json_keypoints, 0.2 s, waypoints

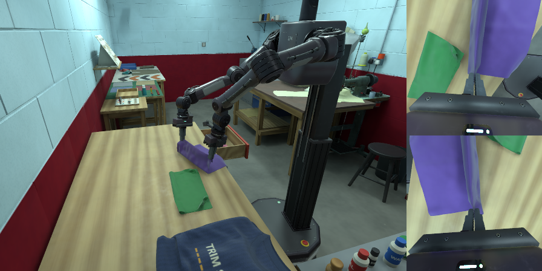R 646 -116 887, 7 21 -97, 86 49 17, 3. L 512 112 887, 22 -2 -98, -84 -51 -18, 3. Base. Camera 680 1085 1463, -12 -90 -42, -99 13 0
{"right": {"points": [636.9, -141.0, 1004.4, 636.1, -121.3, 885.5, 655.6, -110.2, 889.4]}, "left": {"points": [486.2, 114.4, 1004.1, 502.8, 105.9, 885.0, 522.0, 117.5, 889.0]}, "base": [0.0, 0.0, 0.000]}

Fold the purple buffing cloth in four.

{"right": {"points": [624.4, -147.3, 995.7, 617.5, -131.5, 876.2, 639.5, -118.8, 879.4]}, "left": {"points": [474.0, 107.4, 995.3, 484.6, 95.0, 875.7, 506.4, 108.1, 879.1]}}
